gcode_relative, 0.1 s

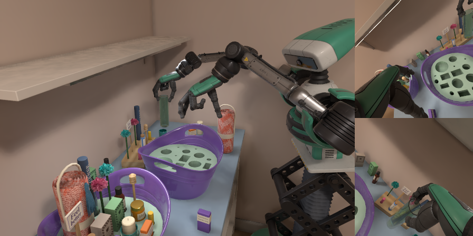R 677 -81 314, 18 4 -98, 97 12 19, 38, tips 15 19 124, 23 72 125, 6 72 125, -10 42 56, -22 42 51. L 480 276 379, 0 0 -100, -100 0 0, 96, tips 15 12 123, 24 -105 124, 6 -106 125, -10 -40 66, -22 -39 60. Base. Camera 429 1073 684, 15 -92 -37, -99 -15 -2

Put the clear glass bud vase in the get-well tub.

T1 G91 G1 X-5.1 Y22.8 Z5.9 A0.1 B0.1 C3.4 S23.3
